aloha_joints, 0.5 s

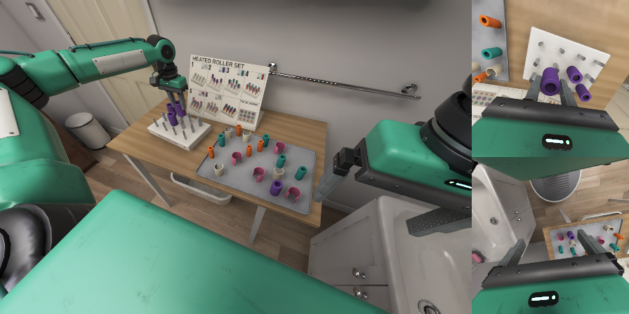R joints 118 34 -69 136 -48 96 -71, 269 -103 347, 0 1 -100, 0 100 1, 110. L joints 113 66 -114 91 99 -88 22, 590 488 174, 0 -1 -100, 0 100 -1, 37. Torso joints 613. Camera 125 31 559, 59 24 -77, 38 -92 0
[1.976, 1.159, -1.981, 1.583, 1.731, -1.527, 0.390, 0.34, 2.066, 0.594, -1.206, 2.369, -0.830, 1.675, -1.244, 1.00, 0.613]

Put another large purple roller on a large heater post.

[1.956, 1.179, -1.984, 1.559, 1.713, -1.514, 0.349, 0.29, 2.066, 0.594, -1.206, 2.369, -0.830, 1.676, -1.244, 1.00, 0.613]
